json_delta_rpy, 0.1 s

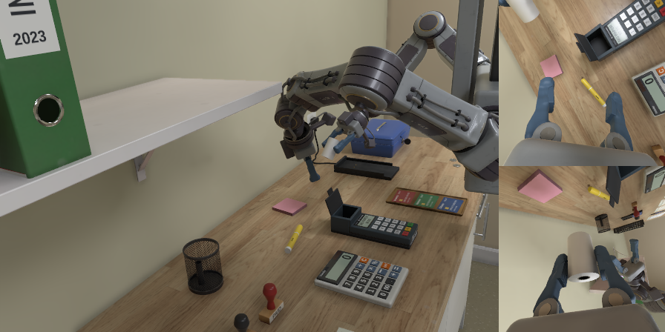R 422 -82 194, 45 73 -51, -85 53 0, 34. L 423 112 209, -4 -47 -88, -58 73 -37, 72. Base. Camera 76 1038 603, 45 -81 -36, -89 -46 -8

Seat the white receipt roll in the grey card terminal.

{"right": {"position": {"x": -0.4, "y": 0.4, "z": 0.0}, "grip": 0.39}, "left": {"position": {"x": 5.7, "y": -22.6, "z": 4.9}, "rotation": {"roll": -5.7, "pitch": -3.2, "yaw": -9.4}}}
